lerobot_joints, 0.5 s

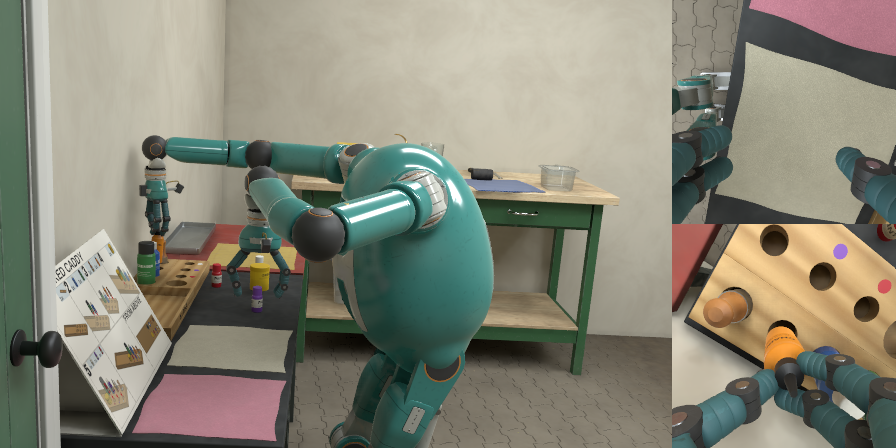R joints 81 64 -57 53 86 -94 -109, 579 -445 948, -1 2 -100, -43 90 2, 3, tips 0 -11 144, 12 16 147, -12 1 144. L joints 78 61 -55 129 -90 98 83, 356 157 960, 1 0 -100, 100 -1 1, 69, tips 0 44 145, 12 -42 146, -12 -42 146. Torso joints 468. Base. Camera 548 1706 1461, -22 -95 -22, -98 21 5
{"right_j1.pos": 80.8, "right_j2.pos": 64.1, "right_j3.pos": -57.1, "right_j4.pos": 53.3, "right_j5.pos": 86.4, "right_j6.pos": -94.1, "right_j7.pos": -109.2, "right_grip.pos": 2, "right_thumb_x.pos": 0.0, "right_thumb_y.pos": -11.5, "right_thumb_z.pos": 144.1, "right_index_x.pos": 11.5, "right_index_y.pos": 16.3, "right_index_z.pos": 146.8, "right_middle_x.pos": -11.5, "right_middle_y.pos": 0.6, "right_middle_z.pos": 143.7, "left_j1.pos": 78.5, "left_j2.pos": 61.5, "left_j3.pos": -54.6, "left_j4.pos": 128.5, "left_j5.pos": -89.8, "left_j6.pos": 97.8, "left_j7.pos": 82.6, "left_grip.pos": 55, "left_thumb_x.pos": 0.0, "left_thumb_y.pos": 43.6, "left_thumb_z.pos": 144.9, "left_index_x.pos": 11.5, "left_index_y.pos": -42.4, "left_index_z.pos": 146.4, "left_middle_x.pos": -11.5, "left_middle_y.pos": -42.4, "left_middle_z.pos": 146.4, "t1.pos": 467.7, "forward.pos": 0.0, "left.pos": 0.0, "turn_left.pos": 0.0}

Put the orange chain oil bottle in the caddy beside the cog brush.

{"right_j1.pos": 81.7, "right_j2.pos": 62.2, "right_j3.pos": -57.3, "right_j4.pos": 49.2, "right_j5.pos": 86.1, "right_j6.pos": -94.3, "right_j7.pos": -111.2, "right_grip.pos": 0, "right_thumb_x.pos": 0.0, "right_thumb_y.pos": 1.2, "right_thumb_z.pos": 138.1, "right_index_x.pos": 11.5, "right_index_y.pos": -1.7, "right_index_z.pos": 139.8, "right_middle_x.pos": -11.5, "right_middle_y.pos": 0.4, "right_middle_z.pos": 144.4, "left_j1.pos": 78.4, "left_j2.pos": 61.5, "left_j3.pos": -54.5, "left_j4.pos": 128.5, "left_j5.pos": -89.8, "left_j6.pos": 97.7, "left_j7.pos": 82.5, "left_grip.pos": 55, "left_thumb_x.pos": 0.0, "left_thumb_y.pos": 44.4, "left_thumb_z.pos": 145.6, "left_index_x.pos": 11.5, "left_index_y.pos": -42.9, "left_index_z.pos": 146.2, "left_middle_x.pos": -11.5, "left_middle_y.pos": -42.9, "left_middle_z.pos": 146.2, "t1.pos": 467.8, "forward.pos": 0.0, "left.pos": 0.0, "turn_left.pos": 0.0}
